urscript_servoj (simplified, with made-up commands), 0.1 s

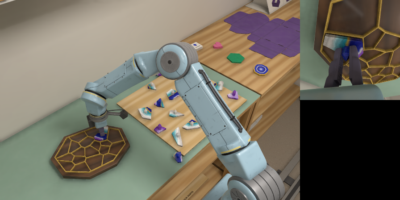R joints 9 50 34 91 -50 58 -45, 617 116 49, 1 0 -100, -92 38 0, 12. Torso joints 496. Base. Camera -28 478 884, 53 -51 -68, -70 -72 0
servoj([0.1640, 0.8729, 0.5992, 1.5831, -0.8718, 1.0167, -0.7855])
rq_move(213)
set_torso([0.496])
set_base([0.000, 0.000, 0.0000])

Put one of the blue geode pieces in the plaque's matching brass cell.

servoj([0.1624, 0.8781, 0.5958, 1.5859, -0.8734, 1.0063, -0.7788])
rq_move(230)
